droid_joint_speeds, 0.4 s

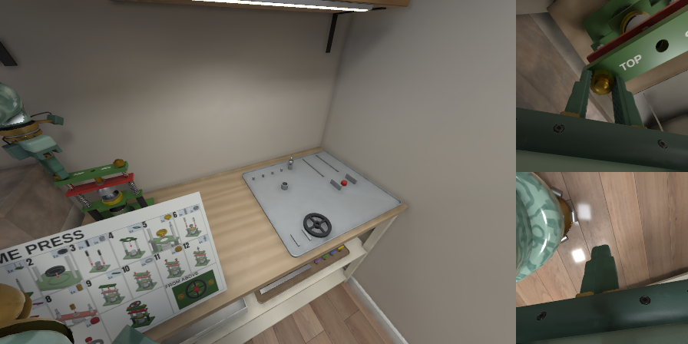R joints -5 12 -26 38 -3 -16 -3, 151 -289 466, 19 -5 -98, 66 -73 17, 0. L joints 51 86 -27 55 124 -130 -166, 317 732 1098, 0 0 -100, 1 -100 0, 26. Torso joints 373. Base. Head 20 38. Camera 135 30 1422, 74 27 -61, 34 -94 0

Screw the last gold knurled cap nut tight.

[0.00, 0.00, 0.00, 0.00, 0.00, 0.00, 0.00, 1.00, 0.02, 0.03, -0.06, 0.03, 0.00, 0.05, 0.96, 0.62, 0.000, 0.000, 0.000, 0.000, 0.00, 0.00]
